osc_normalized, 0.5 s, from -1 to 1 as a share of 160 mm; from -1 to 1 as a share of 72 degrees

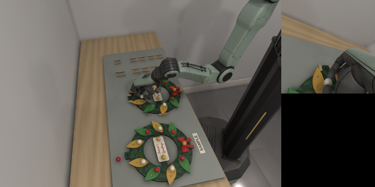R 523 270 915, 3 -1 -100, 99 -17 3, 6, tips 22 38 129, 25 71 130, 8 54 76, -13 51 68. Base. Camera 309 901 1636, 23 -65 -72, -95 -30 -3

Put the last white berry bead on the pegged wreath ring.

[-0.022, 0.037, -0.081, 0.000, 0.000, 0.000, 1.00, 0.000, 0.000, 0.000, 0.000, 0.000, 0.000, 0.000, 0.000, 0.000, 0.000, 0.000, 0.000, 0.000, 0.000, 0.000]
